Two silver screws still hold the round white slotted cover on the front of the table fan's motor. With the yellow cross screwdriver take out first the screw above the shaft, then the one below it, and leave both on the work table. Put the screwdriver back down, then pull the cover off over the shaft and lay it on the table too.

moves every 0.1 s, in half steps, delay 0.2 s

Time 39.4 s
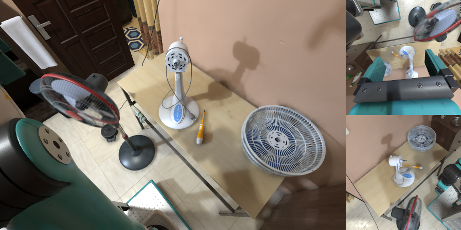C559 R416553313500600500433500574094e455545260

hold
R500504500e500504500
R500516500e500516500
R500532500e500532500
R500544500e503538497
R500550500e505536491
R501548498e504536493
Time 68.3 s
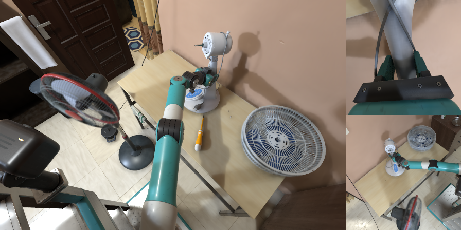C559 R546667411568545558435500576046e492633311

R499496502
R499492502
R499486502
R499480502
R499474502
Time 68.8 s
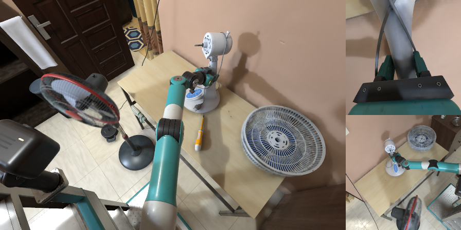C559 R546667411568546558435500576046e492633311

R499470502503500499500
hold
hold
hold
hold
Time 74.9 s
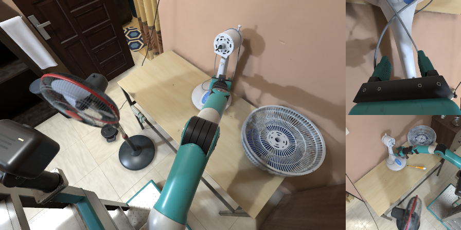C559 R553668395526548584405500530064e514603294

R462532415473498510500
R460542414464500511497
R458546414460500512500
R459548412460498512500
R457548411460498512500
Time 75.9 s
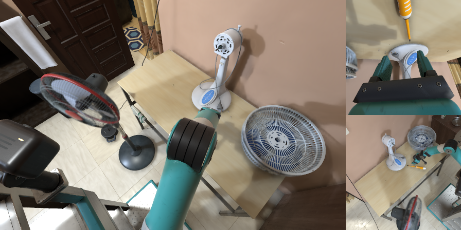C559 R533688349512590542404500527058e506584281

R458542414460498512500
R460540419463498510500
R469530436470498509500
R480520459478498507500
R489510482
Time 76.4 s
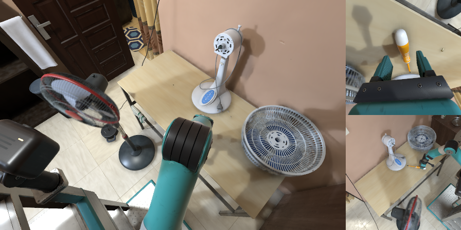C559 R522699326502600508403500525058e505584282

R498504495
hold
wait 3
R502502501
hold
hold
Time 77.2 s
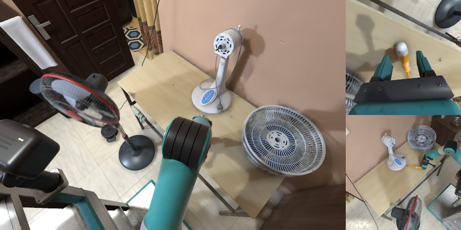C559 R521700325501600506403500525058e505584283

hold
R499510502500500500495
R501522504498500499488
R502532505
R505538504500500500495
R505536504
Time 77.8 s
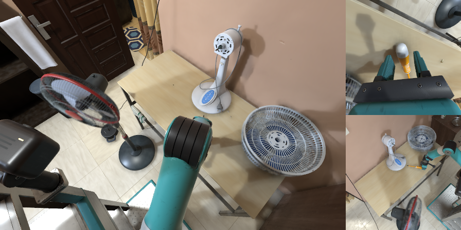C559 R522703325501600505403500525046e506588285

R501526503500500500497
R499518502
R500512500
R500506500
hold
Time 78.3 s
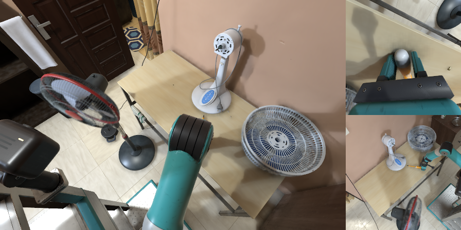C559 R522711326501600505403500525038e508593289

R500500500500500500462
hold
hold
hold
R500498500
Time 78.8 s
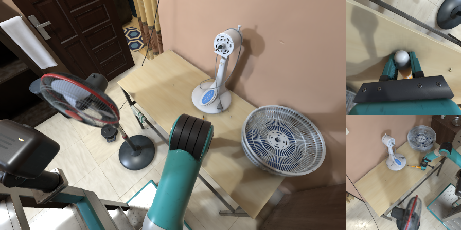C559 R522711326501600505403500525030e508593289

R500488500
R500476500
R500470500
R500472500
R500482500
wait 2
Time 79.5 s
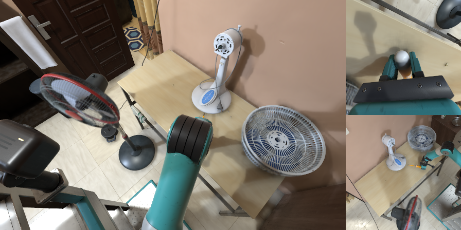C559 R522705326501600505403500525030e506589286

hold
R497486508501502498500
R494468517
R490444528499506496500
R487426538500510494500
R482416545501512492500
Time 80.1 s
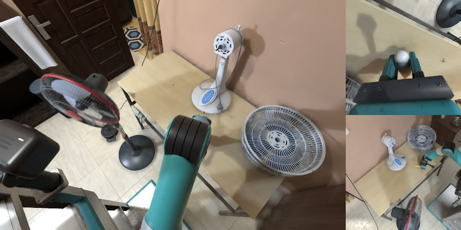C559 R522700328502600505404501526030e503585284

R484414547501514492500
R482414547502514494500
R482412547503516497500
R483410549503518497500
R483412549505520498500
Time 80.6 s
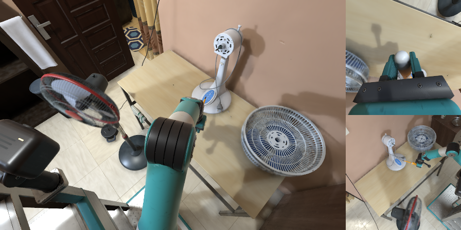C559 R517677341509599505408507538030e494578279

R481412549505522498500
R481410549507522498500
R481412549508522501500
R484416547508524501500
R489420545508522503500
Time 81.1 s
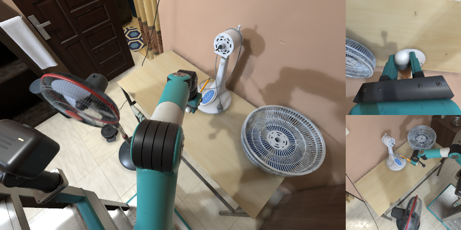C559 R512652354512599508418506556030e489577279

R494426542509516503500
R505442534506510502500
R514454528
R518468521
R514476515
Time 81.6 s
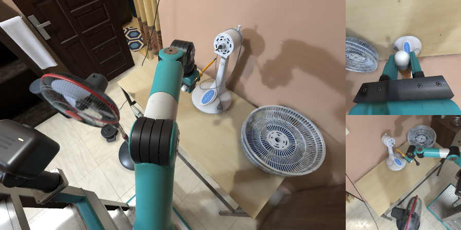C559 R510633365511599512427500569030e488582284

R508486509
hold
hold
hold
R504500501503500499509
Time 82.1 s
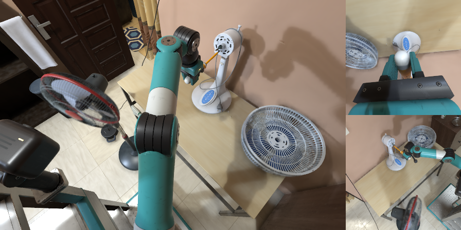C559 R513628368512599512427500569030e488586289

R509498505503500497500
R507494504506500494500
R503494503510500489500
R502488501519500483500
R502486505524500479500
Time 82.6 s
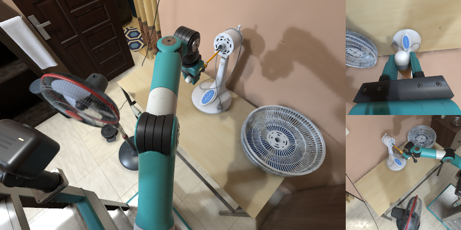C559 R514628368515598515427500569031e488584287

R501480503527500476500
R503482503526500473500
R503484503526500473500
R503486503526500473500
R502484501528500474500
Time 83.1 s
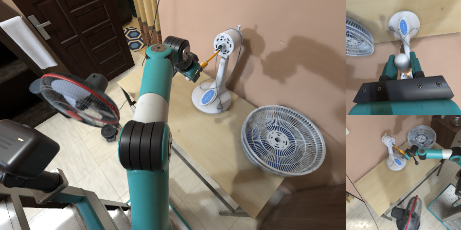C559 R515624370535586537427500569031e483575276

R504484501527500476500
R503484503526500475500
R503486503526500473500
R501486503526500473500
R503486503526500473500
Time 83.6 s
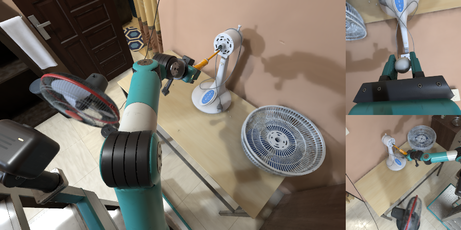C559 R516620370553564556427500569031e479570269

R504488506526500475500
R506486506527500476500
R506486506528500474500
R506488506526502475500
R506490506519502481500
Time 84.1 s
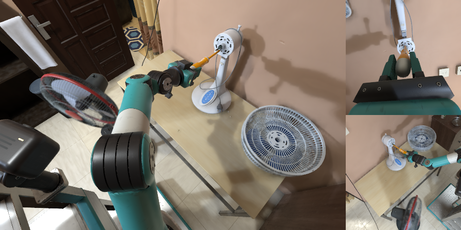C559 R517616372565533569427500569031e477571270

R504494506513500486500
R503496503
hold
hold
R502502501500500500500
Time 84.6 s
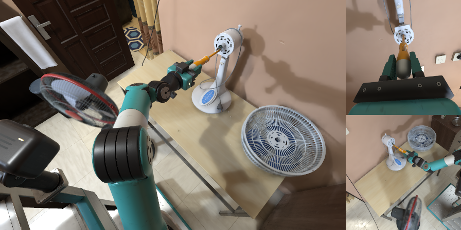C559 R518614373568515572427500569031e475573273

hold
hold
hold
R501500503500500500490
R502500501
R499502491
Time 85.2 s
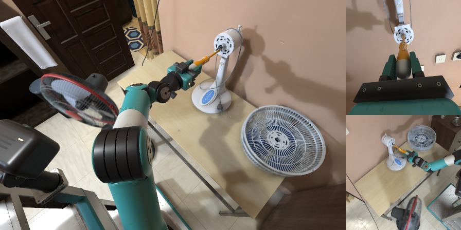C559 R518614372568514572427500569031e475573273

R498504482504502506500
R505496479531508534500
R514486477561512563500
R517482481573516576500
R513484486575516577500
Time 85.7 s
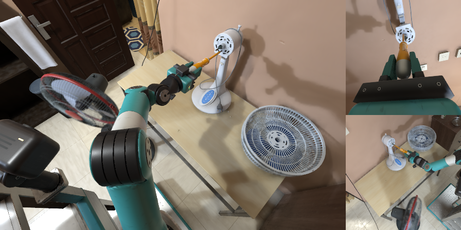C559 R518614369568514572432476569030e476571270

R509484492576516575500
R506482496575516577500
R499484502575514577500
R496484507575514577500
R492484512577516577500
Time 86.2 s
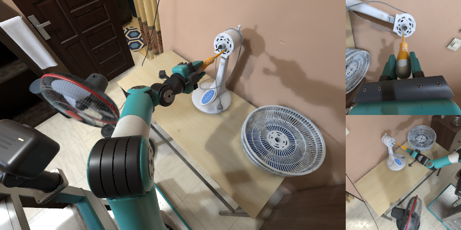C559 R521609366568514572489405530030e477569266

R488484515577516577500
R482484521577516577500
R481484523569514570500
R487492514542508544500
R494496504516502514500
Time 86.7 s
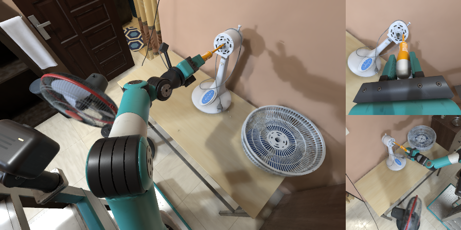C559 R517605371568514572560434456030e476570268

hold
hold
R501500498500500500500
hold
hold
hold
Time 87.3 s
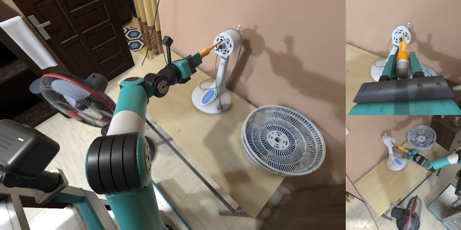C559 R517604371568514572564441451030e476570268

R505502504
R511504506
hold
R502500501
hold
hold
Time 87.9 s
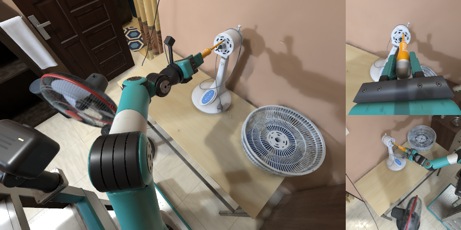C559 R518605372568514572564441451030e476571269

hold
R500500500500500500509
R501500503
R503500503
R505502504
R503500503
R503498503499502502500
R502496505
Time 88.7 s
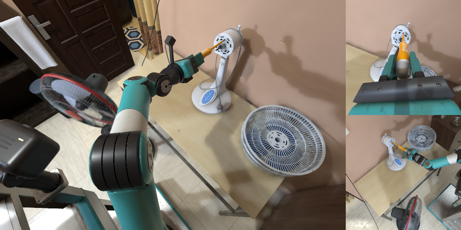C559 R519605373568514572564441451031e476571270

R502494505
hold
hold
hold
R507496504500500500490
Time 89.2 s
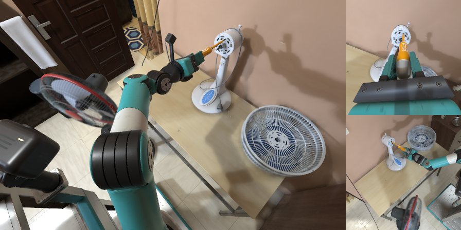C559 R519604374568515572564442450031e476571270

R509492510497500501500
R514490513497500503500
R516488516497500503500
R518488517497500503500
R517486519496500505500
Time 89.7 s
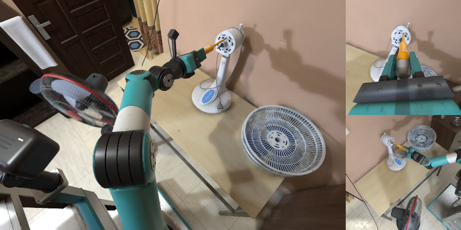C559 R521602376568518571566442452030e478572271

R519486519496500505500
R519486519497500503500
R518488517497500503500
R516488514497500503500
R514490515497500503500
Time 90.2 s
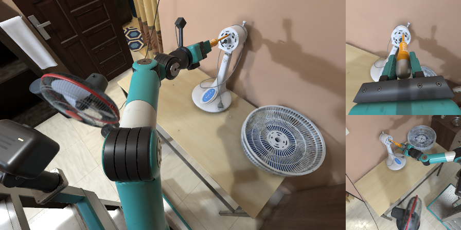C559 R526599381567524570568443454030e480573274

R513494513
R511498510
R508500507500500500500
hold
hold
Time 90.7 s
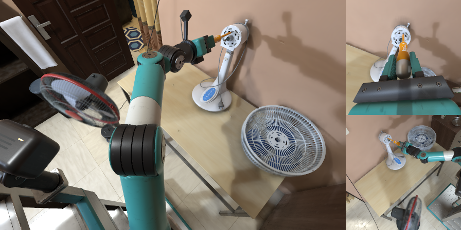C559 R529597384566526570569443455030e482575276

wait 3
R504500506497500501500
R508498507
R508500507
hold
hold
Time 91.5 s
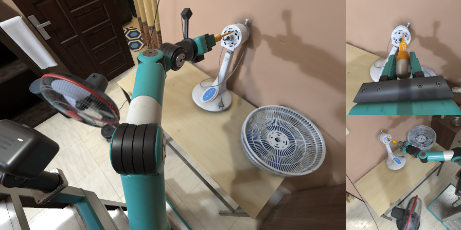C559 R529596384566528570570443456030e482575276

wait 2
R508506507
R510506508496498494500
R510506508469488466500
R512506508441476437500
R512506508427470424500
R512506508426470421500
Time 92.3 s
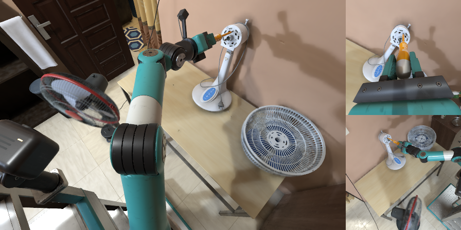C559 R529596384566527570556420478030e482575276

R508504507426470421500
R505502504432472428500
R506502502457482453500
R506502502483494481500
hold
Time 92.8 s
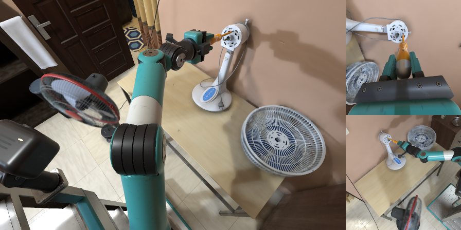C559 R529596384566527570495409540030e482575276

hold
hold
R498506499468488464500
R494508494437476430500
R489510490428472420500
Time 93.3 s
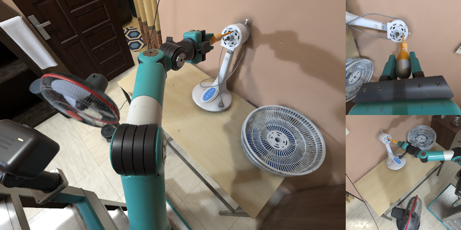C559 R529596384566527570482415549030e482575276

R487510489426472420500
R486512487425472417500
R486512487425474417500
R484514486425474417500
R486514487429476418500
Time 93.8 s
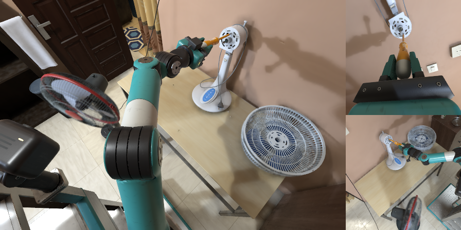C559 R525599380567522571428499569030e480573273

R486512485425476417500
R486512485425478417500
R486510487425480417500
R487510487424482414500
R491508490424482419500
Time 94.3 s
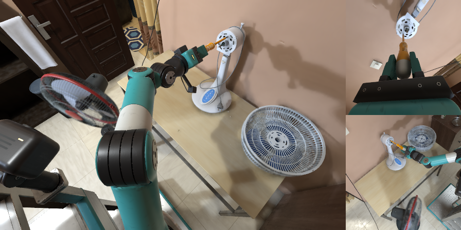C559 R521603376568517571460590517030e478572271

R492508491423482416500
R496504494424484419500
R499502497420484418500
R502498501420484420500
R502498501420484420500
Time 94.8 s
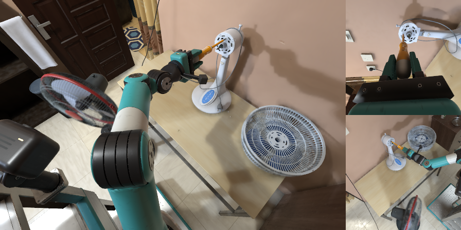C559 R519604374568515572529585455030e477571271

R502500501420482420500
R501500498428484427500
R496502494455490453500
R491502490490498486500
R492502493532506530500
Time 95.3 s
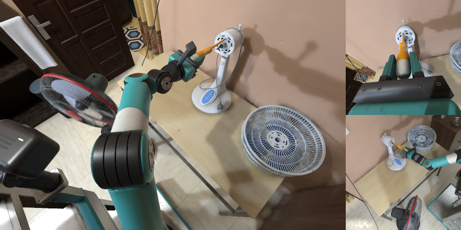C559 R519604374568515572571510430030e476571270

R497500497566514565500
R498500499580516580500
R500500500580516582500
R500500500580516582500
R500500500580516580500
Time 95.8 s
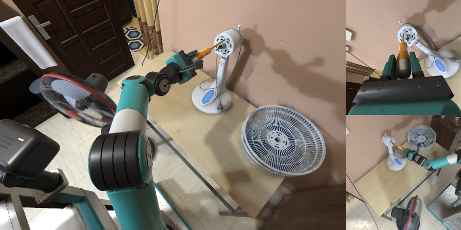C559 R518605373568514572537578449030e476571270

R498500499583518584500
R498500499583518584500
R500498500580516580500
R500498500580516582500
R500498500581516583500
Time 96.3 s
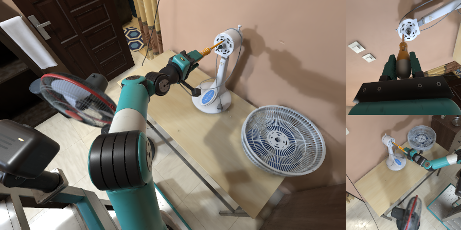C559 R518605373569514571460589521030e476571270

R500500500582516581500
R500500500581516583500
R500500500581516583500
R500498500583516584500
R500500500581516583500
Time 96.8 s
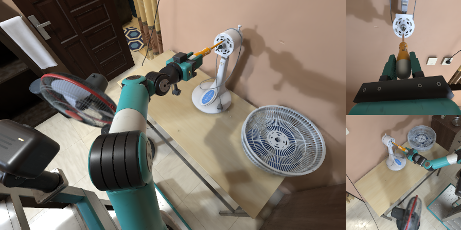C559 R518605373568514572428500569030e476571270

R500498500581516583500
R500498500580516580500
R498500499583518584500
R498500499583516584500
R500498500580516580500
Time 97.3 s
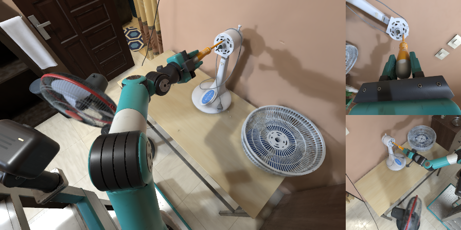C559 R518605373568514572478411539030e476571270

R502498501581516583500
R500500500581516583500
R501500498580516580500
R500500500563514564500
R500500500544510545500
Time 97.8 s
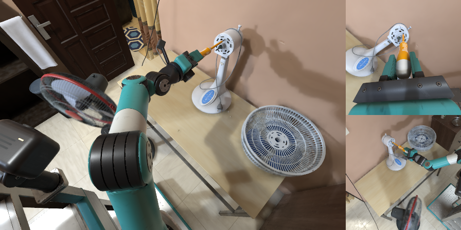C559 R518604373568514572556427461030e476571270

R500500500524504523500
R500498500509500510500
hold
hold
hold
